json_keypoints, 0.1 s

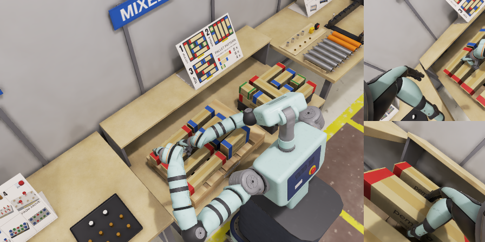R 549 199 152, -1 21 -98, 100 3 0, 69, tips 13 -2 105, 18 81 106, 3 80 106. L 396 400 495, 0 0 -100, -100 0 0, 81, tips 13 10 103, 18 -89 104, 3 -90 105. Base. Camera -234 722 1674, 50 -35 -80, -67 -74 -9
{"right": {"points": [550.2, 174.2, 269.5, 504.2, 197.9, 152.3, 593.6, 200.6, 151.9], "thumb": [12.9, -1.8, 104.7], "index": [17.8, 80.5, 105.7], "middle": [3.4, 79.9, 105.5]}, "left": {"points": [396.6, 399.5, 615.0, 346.1, 399.6, 495.1, 446.7, 399.7, 495.0], "thumb": [12.7, 10.3, 103.3], "index": [17.8, -89.1, 104.3], "middle": [3.4, -89.5, 105.2]}, "base": [0.0, 0.0, 0.000]}

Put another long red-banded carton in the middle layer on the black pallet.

{"right": {"points": [550.2, 173.4, 269.9, 504.2, 197.0, 152.8, 593.6, 199.8, 152.4], "thumb": [13.1, -1.8, 104.7], "middle": [3.4, 80.1, 105.5]}, "left": {"points": [396.6, 399.5, 615.0, 346.2, 399.8, 495.1, 446.8, 399.9, 494.9]}}
